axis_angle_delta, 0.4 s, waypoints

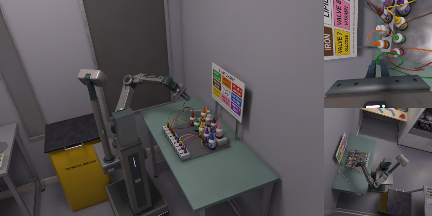R -58 -551 260, -25 -62 -74, -8 78 -63, 12. Base. Camera -1606 340 1295, 78 -33 -53, -44 -89 -9

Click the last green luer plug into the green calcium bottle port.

position: -6.0 -0.4 2.6; rotation: 0.11 0.60 0.79 26.9; gripper: 0.0
base: 0.0 0.0 0.0
